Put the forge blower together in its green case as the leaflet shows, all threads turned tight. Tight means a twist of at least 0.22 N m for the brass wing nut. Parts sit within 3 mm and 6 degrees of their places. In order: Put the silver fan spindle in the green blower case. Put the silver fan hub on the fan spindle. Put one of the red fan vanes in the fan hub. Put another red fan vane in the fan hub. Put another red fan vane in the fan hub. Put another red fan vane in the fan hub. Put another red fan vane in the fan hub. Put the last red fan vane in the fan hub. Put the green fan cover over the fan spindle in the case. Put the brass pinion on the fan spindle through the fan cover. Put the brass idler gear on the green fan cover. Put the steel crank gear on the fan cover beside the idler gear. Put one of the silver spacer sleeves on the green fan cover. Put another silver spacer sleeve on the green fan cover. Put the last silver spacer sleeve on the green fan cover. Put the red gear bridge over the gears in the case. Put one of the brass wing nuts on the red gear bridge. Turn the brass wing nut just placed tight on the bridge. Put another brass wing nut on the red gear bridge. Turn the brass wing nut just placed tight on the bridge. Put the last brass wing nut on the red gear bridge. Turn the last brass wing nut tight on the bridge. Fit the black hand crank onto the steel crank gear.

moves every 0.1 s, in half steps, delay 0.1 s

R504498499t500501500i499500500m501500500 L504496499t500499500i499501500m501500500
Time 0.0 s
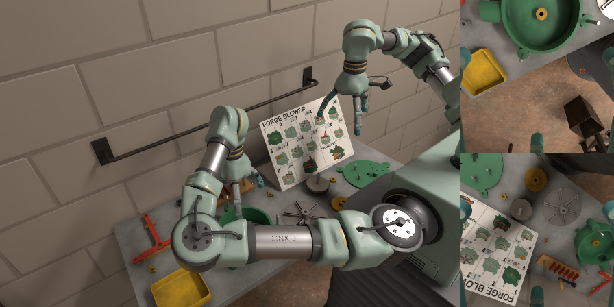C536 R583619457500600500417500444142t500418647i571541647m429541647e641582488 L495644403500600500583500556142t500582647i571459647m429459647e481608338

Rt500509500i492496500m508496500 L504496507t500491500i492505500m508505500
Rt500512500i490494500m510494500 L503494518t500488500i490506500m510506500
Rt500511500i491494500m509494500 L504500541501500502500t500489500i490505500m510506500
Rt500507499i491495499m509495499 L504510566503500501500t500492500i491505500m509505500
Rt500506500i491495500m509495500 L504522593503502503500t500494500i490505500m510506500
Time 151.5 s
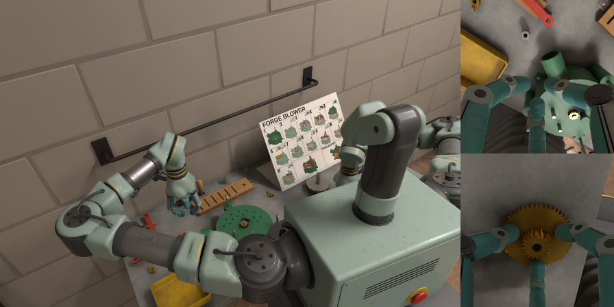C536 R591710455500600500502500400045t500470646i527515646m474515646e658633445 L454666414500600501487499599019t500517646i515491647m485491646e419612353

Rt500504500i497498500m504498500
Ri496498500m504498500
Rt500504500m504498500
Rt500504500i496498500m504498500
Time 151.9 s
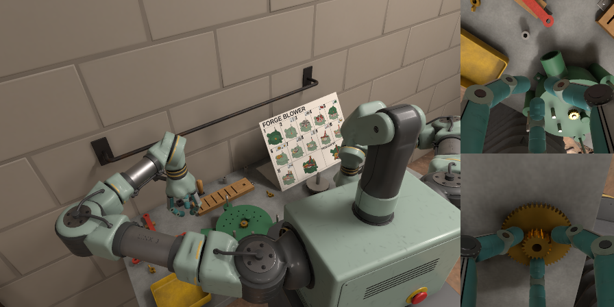C536 R591710455500600500502500400034t500475646i522513646m479512646e658633445 L454666414500600501487499599019t500517646i515491647m485491646e419612353

Ri497498500m504498500
Rt500504500i497498500m504498500
Rt500499500i496498500m500499500
Rt500501499i498499499m503498498
Rt500506497i492495496m509494495
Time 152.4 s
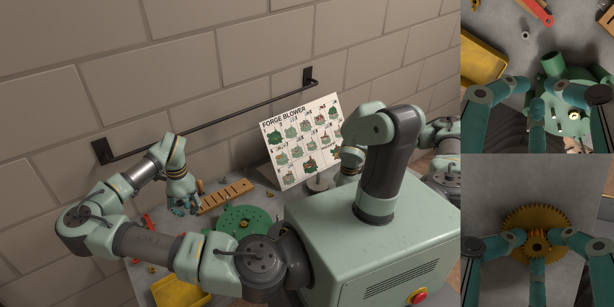C536 R591710455500600500502500400026t500478646i518510646m482510646e658633445 L454666414500600501487499599019t500517646i515491647m485491646e419612353

Rt500510496i489494494m512493494
Rt500509497i490494495
R499496498
R499490498
R499484498
R499478498
R499472498t500509496i489493494m512492494
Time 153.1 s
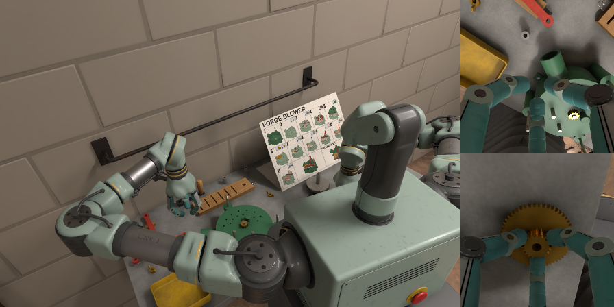C536 R591709455500600499502499400024t500479646i517510646m483510646e658633445 L454666414500600500487499599019t500517646i515491647m485491646e419612353

R501470497t500511495i487492493m514491493
R501466497t500512494i485492492m515491492
hold
R500480500t500512495
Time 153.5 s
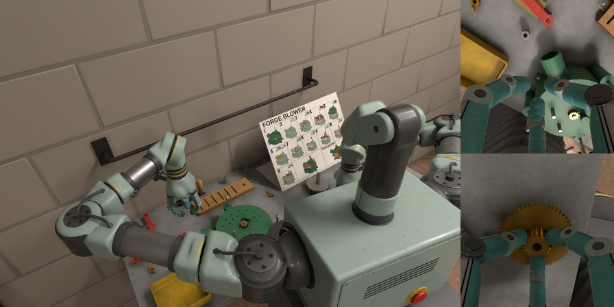C536 R591705455500600500502500400024t500479646i517510646m484510646e659631445 L454666414500600501487499599019t500517646i515491647m485491646e419612353

Ri486491492
hold
hold
R494470495
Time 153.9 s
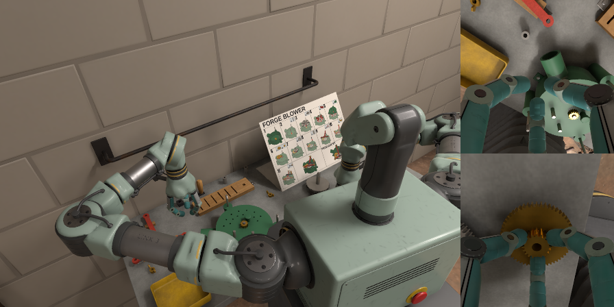C536 R591704455500600500502500400024t500479646i517510646m484510646e659630445 L454666414500600500487499599019t500517646i515491647m485491646e419612353

R487444492
R462418480e467462521
R440408469e449452533
R413410458
